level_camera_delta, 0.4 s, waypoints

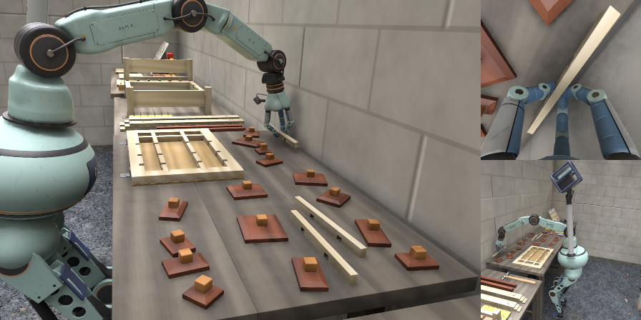R 162 350 1381, 22 97 6, 92 -23 31, 7, tips 0 -18 146, 5 7 143, -5 7 142. Base. Camera 388, 1 32 95, 100 -4 0

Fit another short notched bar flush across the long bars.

R499458500500500500502t500523488i481485483m519485484 B500500500
